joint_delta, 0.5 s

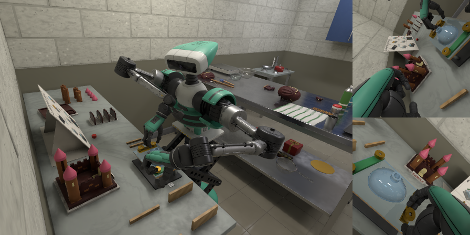R joints 125 13 -102 131 70 -83 114, 330 65 89, 0 -1 -100, 99 14 0, 36, tips 15 21 124, 24 73 126, 6 73 125, -10 40 66, -21 39 60. L joints 101 82 -78 88 133 -74 -88, 519 365 187, 39 -13 -91, -4 99 -16, 16, tips 17 -26 107, 17 -69 108, 6 -44 74, -10 -40 66, -21 -39 60. Torso joints 207. Base. Camera 770 787 658, -55 -70 -45, -80 59 7

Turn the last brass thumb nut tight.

R506500500500504503498487t500508500i500491500m500491500r500500500l500500500 L501500501500499499501499t500501500i500500500m500500500r500500500l500500499 T499 B500500500
